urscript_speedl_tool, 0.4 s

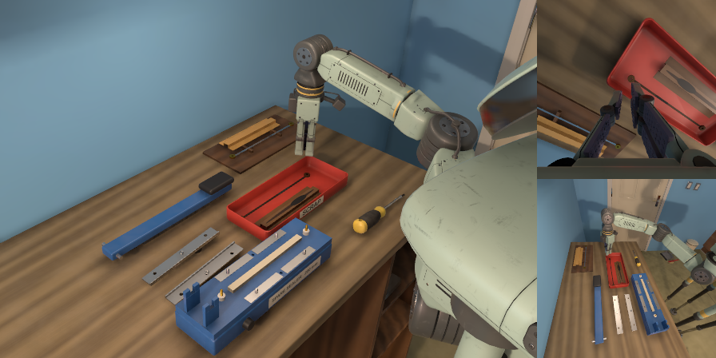R 119 709 1160, 0 100 0, -11 0 -99, 14. Base. Camera 793, 2 57 82, 100 -4 0

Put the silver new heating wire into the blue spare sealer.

speedl(in_tool([-0.034, -0.029, -0.003, -0.01, -0.01, -1.65]), a=5)
rq_move(225)
set_base([0.000, 0.000, 0.000])
